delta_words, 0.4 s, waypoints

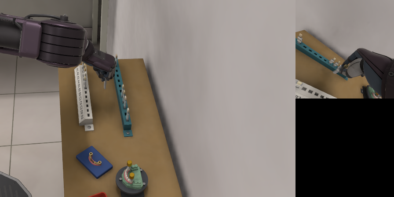R -35 775 859, 10 99 2, 99 -11 9, 0, tips 13 33 104, 15 45 105, 5 37 55, -8 34 50, -17 33 45. Base. Camera 908, 8 70 71, 99 -12 0

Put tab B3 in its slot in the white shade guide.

R left 57 down 32 away 36 cw 2t501508498i500493497m500500498r500501498l500501499 B500500500
